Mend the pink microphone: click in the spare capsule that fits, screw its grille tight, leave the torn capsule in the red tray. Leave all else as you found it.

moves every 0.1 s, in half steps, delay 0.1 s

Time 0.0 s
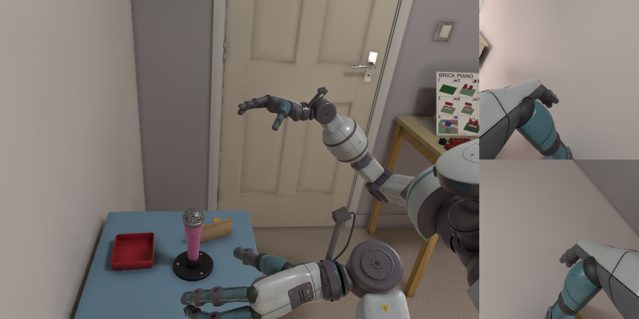C529 R522617541436517425423484562119t521486652i530630654m506630655e658695569 L498618365420532550554503584119t521513652i530370654m506370654e572663266

hold
R500494500 L500496500e495512511
R502484501e498488499 L502484501e485534531
R502468501e496476499 L502468501e478544548
R502456501e496464499 L502456501e477540558
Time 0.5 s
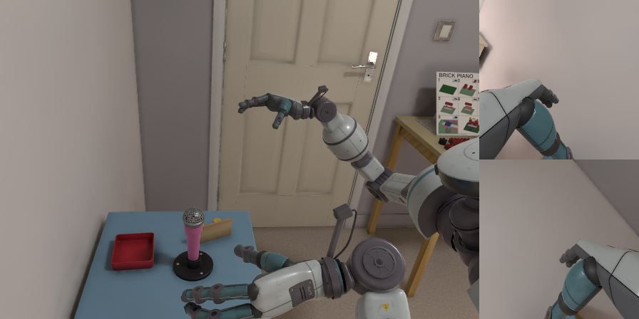C529 R522615541436517425423484562119t521486652i530630654m506630655e658694569 L498616365420532551554503584119t521513652i530370654m506370654e571666269

R502444501e498452501 L500446500e474528565
R502442499500500500500e497446503 L500442500e474520567
R500448500e499450502 L500448500e481508557
R500452500e498454501 L499450502499500502500e487500550
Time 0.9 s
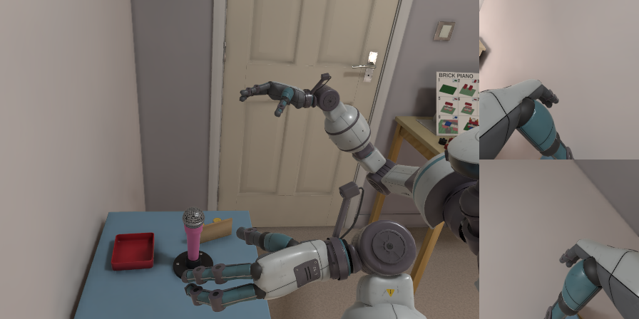C529 R523604541436517425423484562119t521486652i530630654m506630655e657685569 L499605365420532551554503584119t521513652i530370654m506370654e566672281

R500454500e498458499 L499454502e491496545
R500454500e498458499 L499456502e491494545
R498458499e498458499 L500456500e493492544
R500456500e498458499 L500456500e492492548
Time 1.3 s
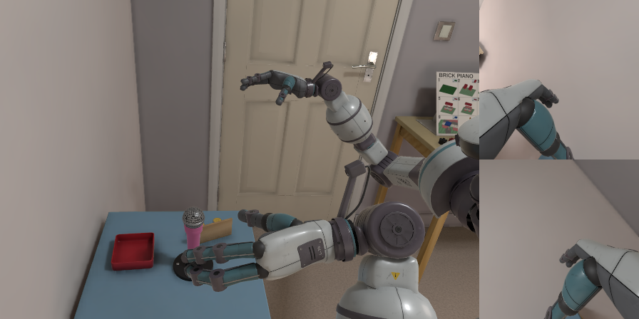C529 R523594541436517425423484562119t521486652i530630654m506630655e656675570 L499595365420532551555503584119t521513652i530370654m506370654e564671291

R500456500e498458499 L500456500e491492552
R499458502e499460498 L498460501e493494552
R498458501e499460498 L498458501e492496562
R498464499e499464496 L498464501e496502570
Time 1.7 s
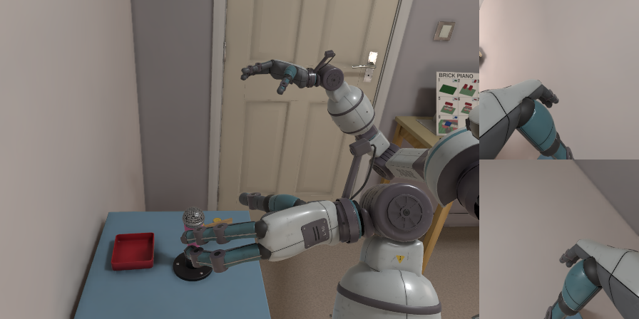C529 R523586541436517425423484562119t521486652i530630654m506630655e656667570 L498587365420532551555503584119t521513652i530370654m506370654e562669301

R498474499e500472492 L499474502e504510572
L498492501e506522573
R499498502 L498500501500498500500e500520550
Le495510524
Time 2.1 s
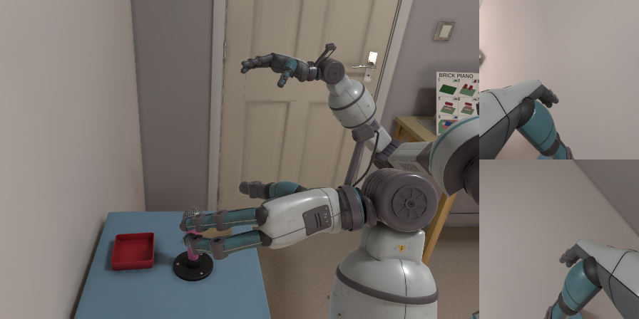C529 R522581541436517425423484562119t521486652i530630654m506630655e656661568 L498582365420532551555503584119t521513652i530370654m506370654e562671314

R500498500 L500496500
L502498499500500500500
L502498499
hold
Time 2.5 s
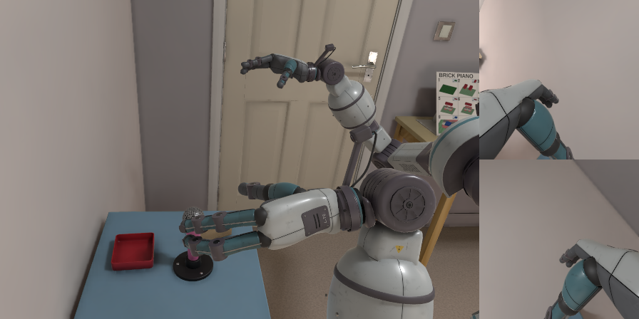C529 R522582541436517425423484562119t521486652i530630654m506630655e656662568 L498583365420532550554503584119t521514652i530370654m506370654e562673317

Ri501500500
Ri502500500m501500500
Ri503500500m503500500
hold
Rm502500500
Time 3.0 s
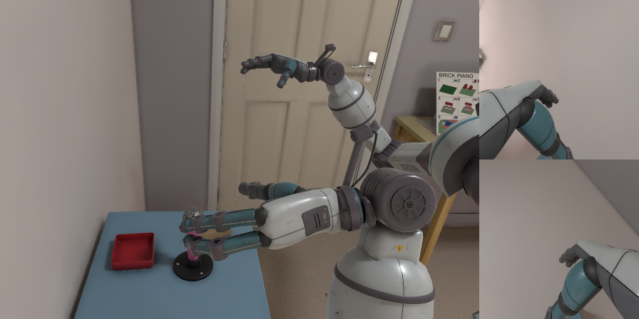C529 R522582541436517425423484562119t521486652i532629654m507630655e656662568 L498583365420532550554503584119t521514652i530370654m506370654e562673317

hold
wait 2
R496508493506500500500t500502501i501495501m500497500 L498504506494502500500t500498501i500502501m500503500
R491518483514500502500t500506501i501491501m500494500 L496508513485504502500t500494501i500506501m500506500
R484532470524500503500t500509501i500489500m500491500 L493514523476508503500t500491501i500509501m500509500
